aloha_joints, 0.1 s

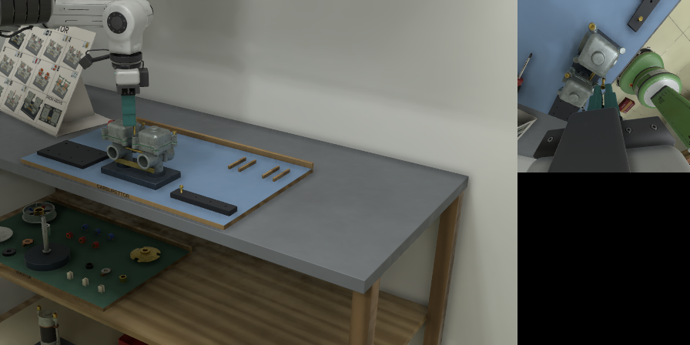R joints -63 76 100 137 -74 -93 -28, 586 -22 164, 0 0 -100, -72 -69 0, 8. Torso joints 534. Base. Camera -581 -1080 705, 78 48 -39, 53 -85 2
[-1.102, 1.329, 1.746, 2.387, -1.283, -1.629, -0.495, 0.08, 0.534, 0.000, 0.000, 0.000]

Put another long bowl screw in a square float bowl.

[-1.103, 1.326, 1.752, 2.384, -1.277, -1.626, -0.492, 0.00, 0.534, 0.000, 0.000, 0.000]
